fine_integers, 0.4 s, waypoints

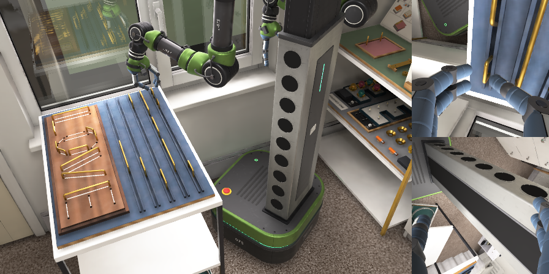R 66 -145 910, -65 27 -71, -76 -20 62, 126, tips 0 -75 146, 12 74 147, -12 74 147. L 433 258 854, -16 -27 -95, 48 82 -31, 22, tips 0 20 145, 12 -19 147, -12 -19 146. Base. Camera -614 1145 1754, 49 -56 -67, -78 -62 -5
6595,-14525,91045,19984,-18095,-10423,12610,0,-7487,14558,1152,7364,14674,-1152,7364,14673,43343,25782,85408,-7947,-29197,4632,2170,0,2012,14542,1151,-1862,14669,-1151,-1874,14645,0,0,0

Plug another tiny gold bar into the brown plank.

6589,-14537,91037,19968,-18091,-10420,12610,0,-7483,14560,1152,7360,14675,-1151,7360,14675,43437,25802,84071,-7923,-29201,4641,1120,0,1512,14542,1152,-1362,14669,-1151,-1374,14645,-5,-12,-4
